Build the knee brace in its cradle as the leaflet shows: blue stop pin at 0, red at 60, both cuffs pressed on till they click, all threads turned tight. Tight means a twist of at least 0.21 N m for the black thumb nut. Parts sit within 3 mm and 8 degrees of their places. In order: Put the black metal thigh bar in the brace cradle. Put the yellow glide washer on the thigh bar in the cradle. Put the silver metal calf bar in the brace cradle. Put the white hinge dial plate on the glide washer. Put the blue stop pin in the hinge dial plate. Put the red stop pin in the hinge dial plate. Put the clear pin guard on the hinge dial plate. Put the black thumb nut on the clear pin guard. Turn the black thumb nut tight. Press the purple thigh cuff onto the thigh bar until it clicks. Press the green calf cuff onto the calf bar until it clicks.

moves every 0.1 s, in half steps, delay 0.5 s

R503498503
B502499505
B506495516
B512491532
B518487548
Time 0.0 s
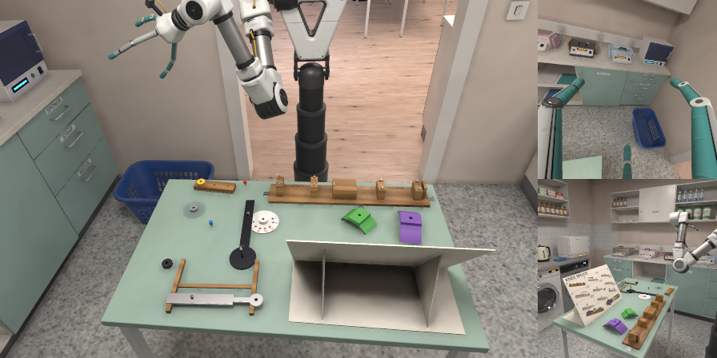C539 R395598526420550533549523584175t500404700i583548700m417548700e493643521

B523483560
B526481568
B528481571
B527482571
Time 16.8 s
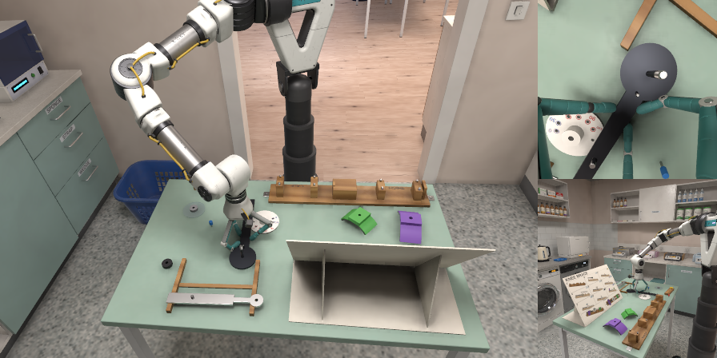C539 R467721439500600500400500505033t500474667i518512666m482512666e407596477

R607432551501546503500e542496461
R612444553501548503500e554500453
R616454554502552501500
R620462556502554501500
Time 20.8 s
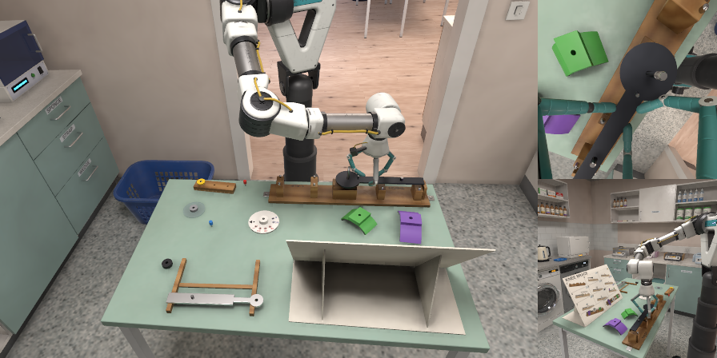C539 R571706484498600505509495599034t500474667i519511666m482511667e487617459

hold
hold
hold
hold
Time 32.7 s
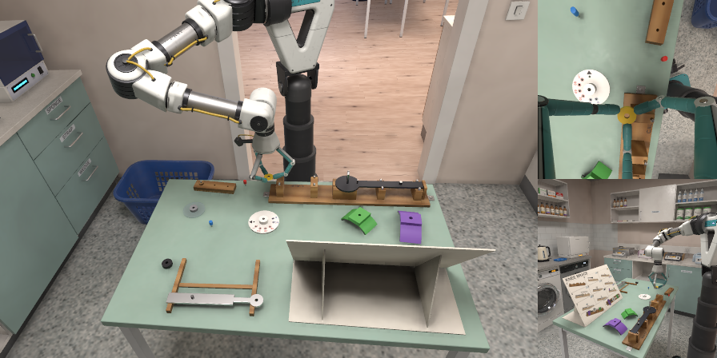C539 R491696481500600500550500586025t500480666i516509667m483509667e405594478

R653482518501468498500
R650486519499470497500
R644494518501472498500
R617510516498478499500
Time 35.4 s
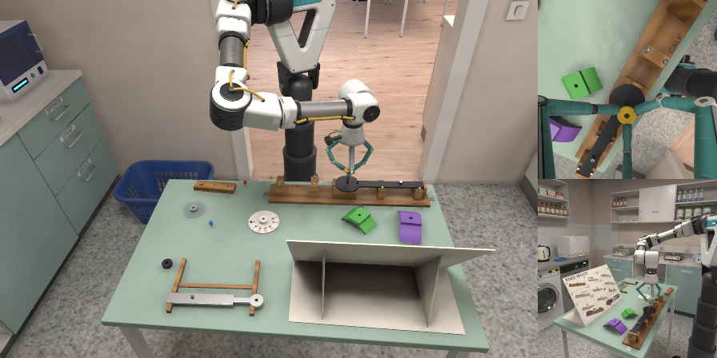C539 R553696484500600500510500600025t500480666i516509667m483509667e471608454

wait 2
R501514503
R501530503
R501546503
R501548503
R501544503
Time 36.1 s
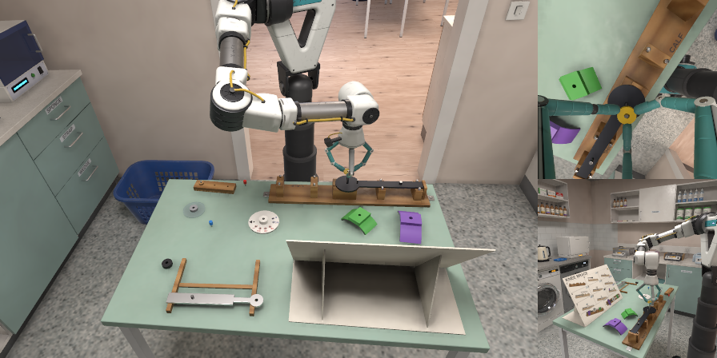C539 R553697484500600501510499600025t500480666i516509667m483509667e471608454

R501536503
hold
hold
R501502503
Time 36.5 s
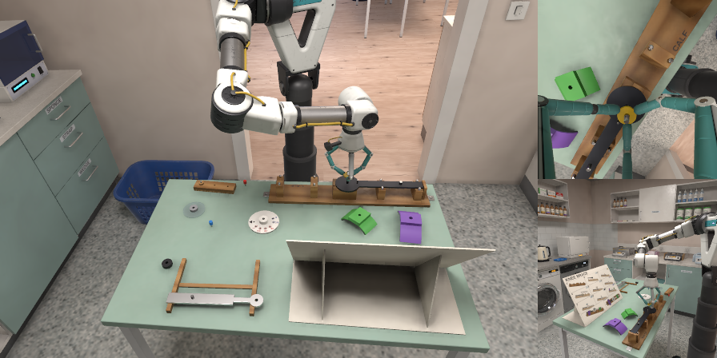C539 R553702484500600501510499600025t500480666i516509667m483509667e471610455

hold
hold
hold
hold
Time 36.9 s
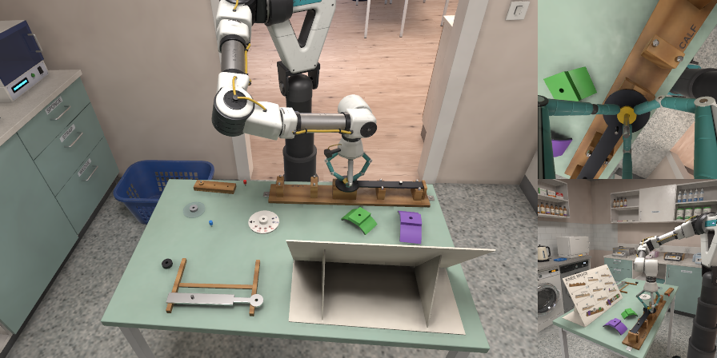C539 R553708484500600501510499600025t500480666i516509667m483509667e471614456

Rt500501500i498499500m502499499
Rt500501500i499500500m501500500
Rt500499500i501500500m499500500
Rt500498500i502501500m498501500
Rt500497500m498501500
Rt500497500i502502500m498502500
Rt500494500i505503500m496503500
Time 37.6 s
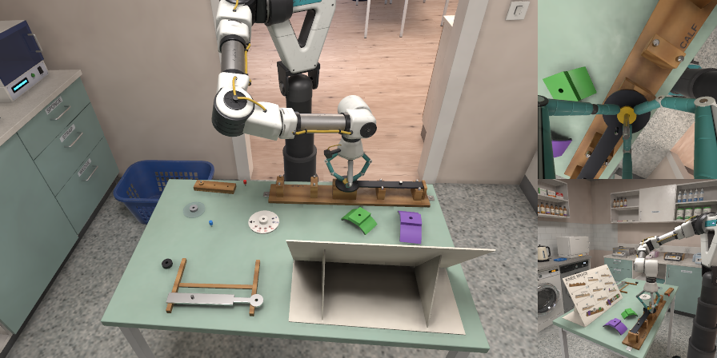C539 R553708484500600501510499600025t500480667i516509667m483509667e471614456

Rt500494501
Rt500495501
Rt500497501
hold
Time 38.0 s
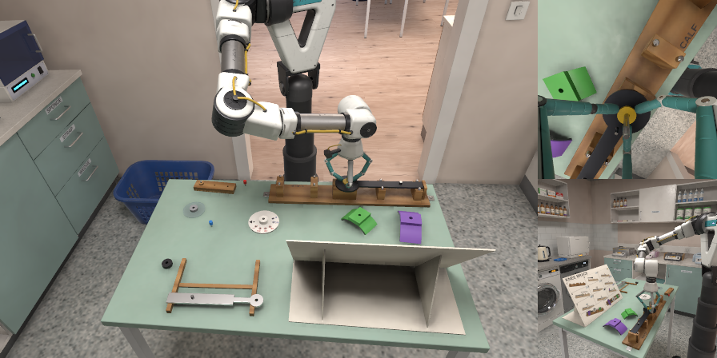C539 R553708484500600501510499600029t500479667i517510668m482510667e471614456

hold
R501496503t500499501
R501488503
R501468503
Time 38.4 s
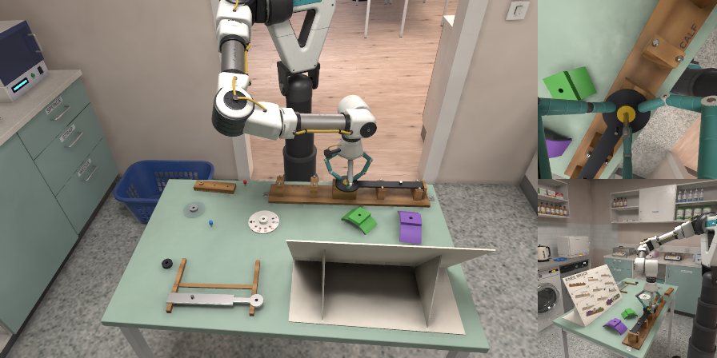C539 R553708484500600501510499600039t500473667i522513668m478513667e471614456

R501446503t500502500
R501430503t500503500
R498424499t500499500i504502500m496502500
R481428483498500499500t500496502i505502502m495502503
R458436465493500495500m496502503e434450486
R427450442484498487500
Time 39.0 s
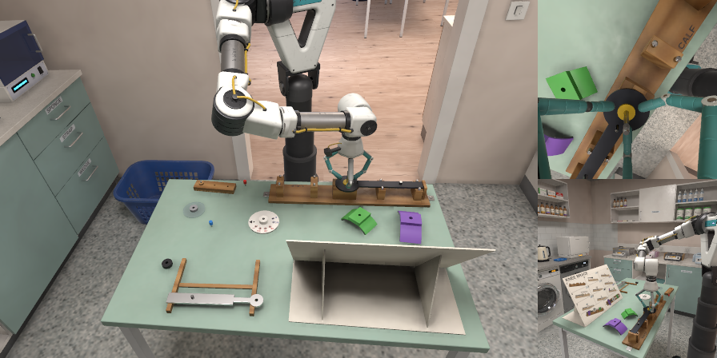C539 R553705484500600500510500600042t500471668i523513668m477513667e471613456

R401462425474498479500
R384476415460500471500
R374484411448500468500
R374490411438500472500e314470564
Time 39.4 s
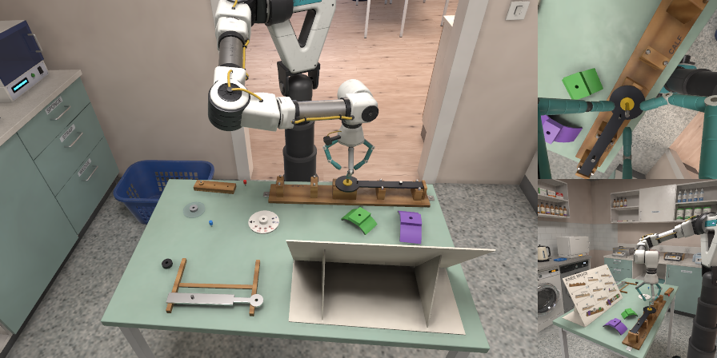C539 R551694483501600500510500600048t500469669i527515669m473515669e470608454

R377494410434502477500e335476575
R379496409434502486500e360480577
R383498406441504497500e382484572
R384498403456506508500e404478564
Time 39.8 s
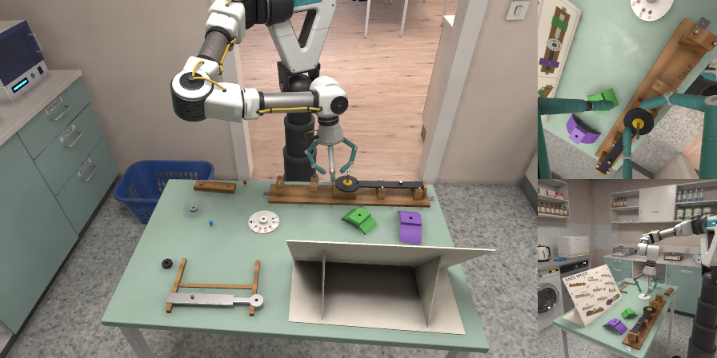C539 R537689470512598485510514598050t500469670i527515670m473516670e449600455

R385500401470508516500e423472555
R382504397482508523500e434466549
R383506396490508524500e443464544
R384508394496506524500e448464541
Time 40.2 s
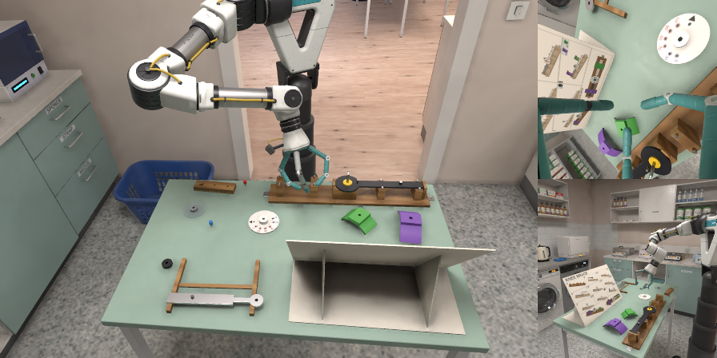C539 R517688453523585453514545588050t500469670i527515670m473516670e422596465

R384510394505506524500e457466536
R383512391519504523500e469466528
R382514388535504521500
R381516384550504516500
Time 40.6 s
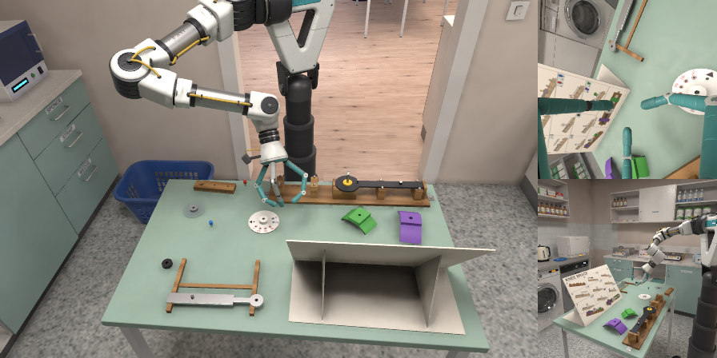C539 R500687438516578439513559579050t500469670i527515670m473516670e409593474

R384518383561502510500
R390522383566502503500
R395526387564500498500
R403538395554500494500
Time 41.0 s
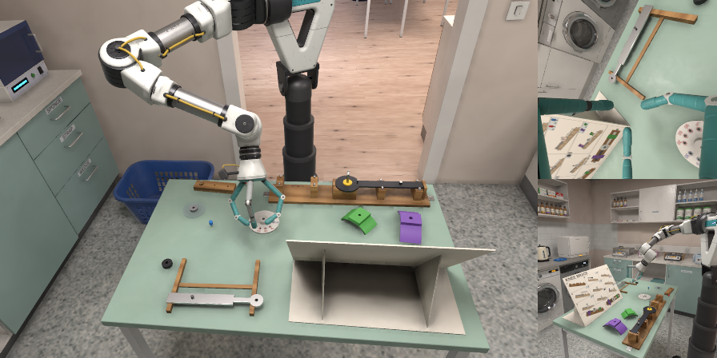C539 R478690419502581442507558581050t500469670i527515670m473516670e402587480

R407550405546498493500
R426562426533498494500
R448568453
R471556475507500499500
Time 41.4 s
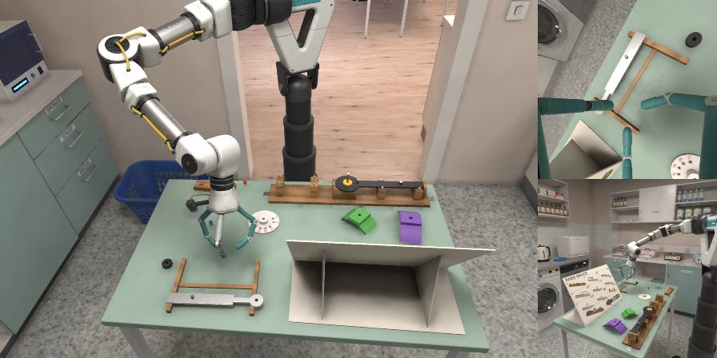C539 R458695403496596471506529596050t500469670i527515670m473516670e403584479

R486534492
R494514500
hold
hold
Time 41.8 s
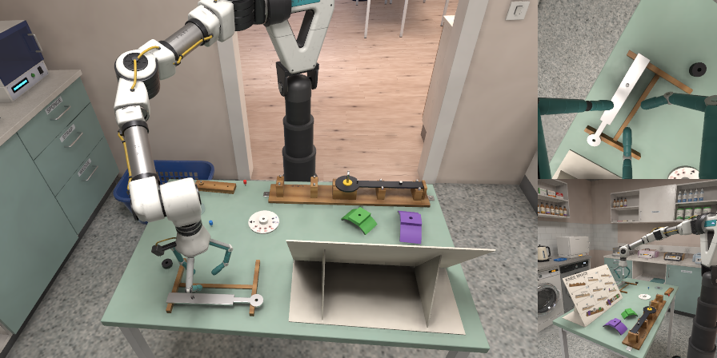C539 R445703391499600495506505600050t500469670i527515670m473516670e415591469

hold
hold
hold
hold
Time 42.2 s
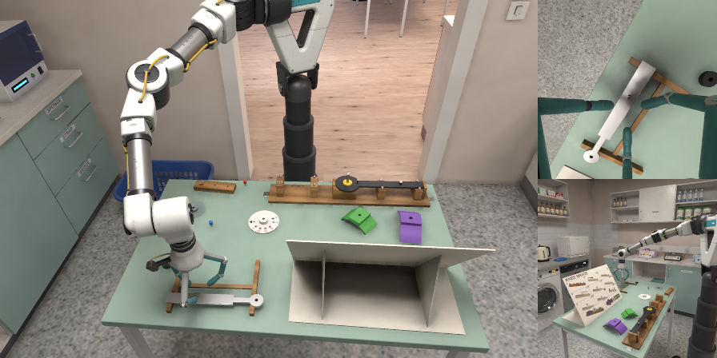C539 R442710388500600499506501600050t500469670i527515670m473516670e421597466

hold
hold
R502494505
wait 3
R501498503
R503510503
R505526504500502500500
R504538506
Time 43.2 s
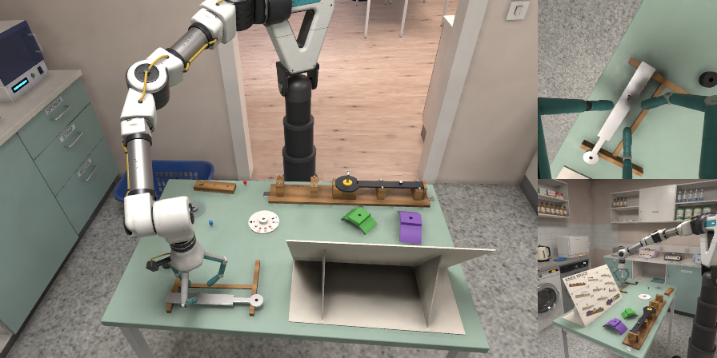C539 R442711388500600499506501600050t500469670i527515670m473516670e420597467

R505540504
R505536504500502500500
R503528503
R503518503
R502508505
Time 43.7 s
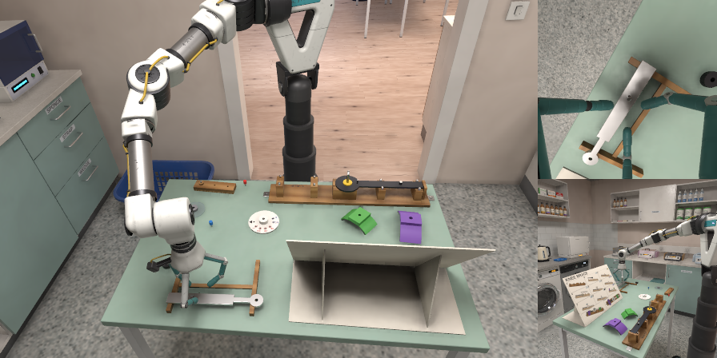C539 R442712388500600499506501600050t500469670i527515670m473516670e421598466

hold
Rt500503498i497499498m503499497
Rt500509498i492496498m507496497
Rt500501499i498499499m501499499
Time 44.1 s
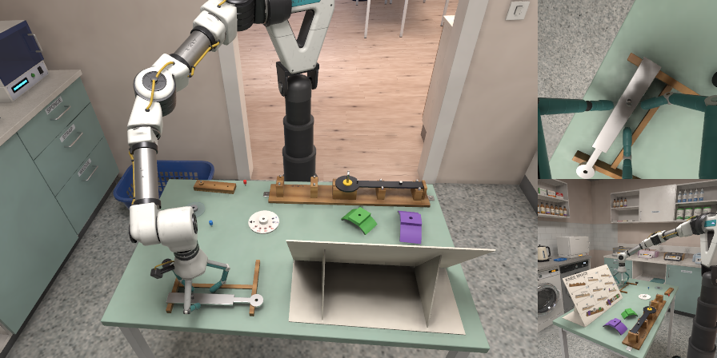C539 R442719388500600499507501600050t500469670i527515670m473516670e424602466

Rt500504497i495497497m505497497
Rt500506496i494496496m507496496
Rt500508496i492495496m508495496
Rt500508497m505496498
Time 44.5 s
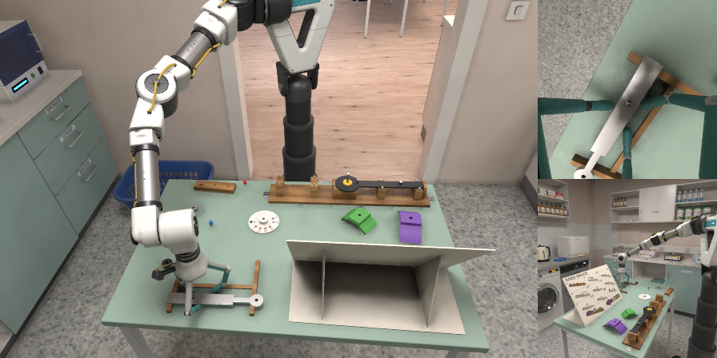C539 R442720388500600499507501600050t500469670i527515670m473516670e425603466

Ri496495499m503496499
Rt500508497i498495499
Rm502495499
hold
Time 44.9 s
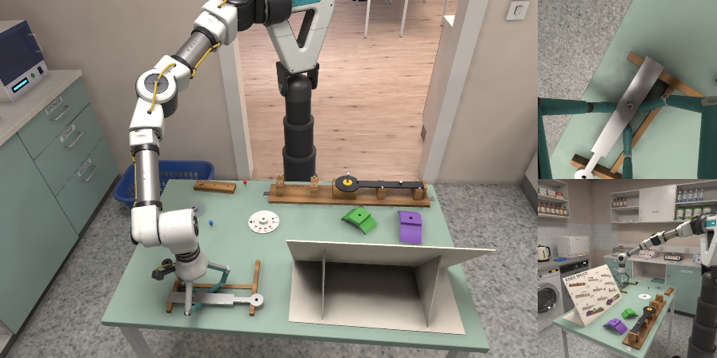C539 R442720388500600499507501600039t500473667i522513667m478513667e425603466

hold
R501476503
R502460510
R505450535
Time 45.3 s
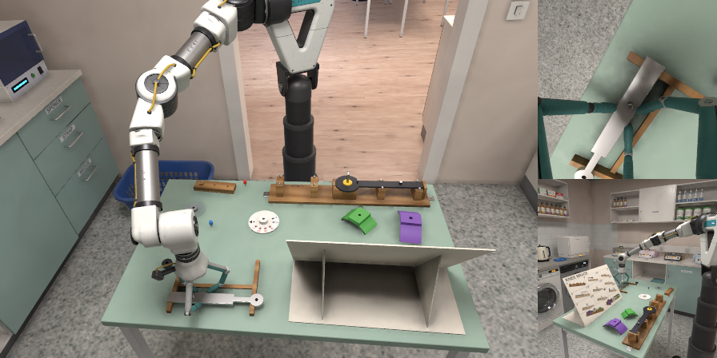C539 R442720388500600499507501600033t500474667i518512666m482513666e425603466

R510450569
R517454600e419446544
R523456622501500498500i499494499m502494499
R531458630
R536458634502502496500
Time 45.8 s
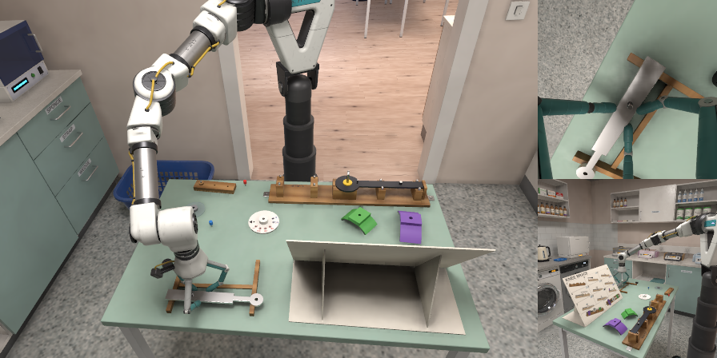C539 R442718388500600499507501600033t500474667i518512666m482512666e423601466

R540460633
R545460631
R551460629
R557460625502500496500
